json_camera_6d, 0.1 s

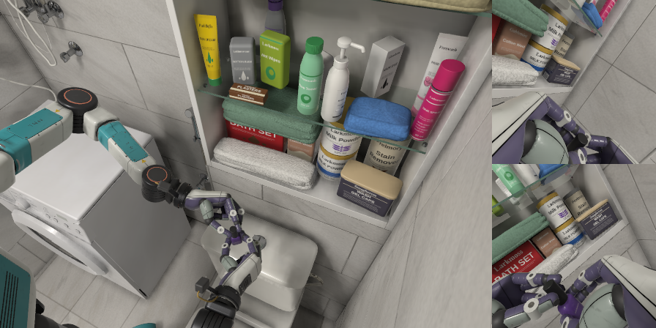R -26 184 788, -30 -50 81, 94 -28 17, 21, tips 14 33 121, 23 68 122, 7 70 122, -8 29 64, -17 31 57. L -32 156 766, 50 82 -27, -86 43 -29, 9, tips 15 -37 121, 24 -61 123, 5 -62 121, -8 -28 64, -17 -31 57. Camera 1755, -6 -62 -78
{"right": {"position": [-0.026, 0.184, 0.788], "rotation": [-0.139, -0.818, -0.559, 0.945, -0.279, 0.173], "gripper": 0.021, "thumb": [0.014, 0.033, 0.121], "index": [0.023, 0.068, 0.122], "middle": [0.007, 0.070, 0.122], "ring": [-0.008, 0.029, 0.064], "little": [-0.017, 0.031, 0.057]}, "left": {"position": [-0.032, 0.156, 0.766], "rotation": [0.125, -0.375, -0.919, -0.856, 0.427, -0.291], "gripper": 0.009, "thumb": [0.015, -0.037, 0.121], "index": [0.024, -0.061, 0.123], "middle": [0.005, -0.062, 0.121], "ring": [-0.008, -0.028, 0.064], "little": [-0.017, -0.031, 0.057]}}

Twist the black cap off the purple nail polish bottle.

{"right": {"position": [-0.026, 0.184, 0.789], "rotation": [-0.138, -0.818, -0.558, 0.945, -0.279, 0.174], "gripper": 0.006, "thumb": [0.019, 0.062, 0.107], "index": [0.021, 0.053, 0.119], "middle": [0.005, 0.054, 0.117], "ring": [-0.008, 0.029, 0.064], "little": [-0.016, 0.031, 0.058]}, "left": {"position": [-0.033, 0.157, 0.766], "rotation": [0.167, -0.410, -0.897, -0.766, 0.519, -0.379], "gripper": 0.000, "thumb": [0.020, -0.064, 0.108], "index": [0.021, -0.042, 0.117], "middle": [0.005, -0.049, 0.115], "ring": [-0.008, -0.028, 0.063], "little": [-0.017, -0.031, 0.058]}}
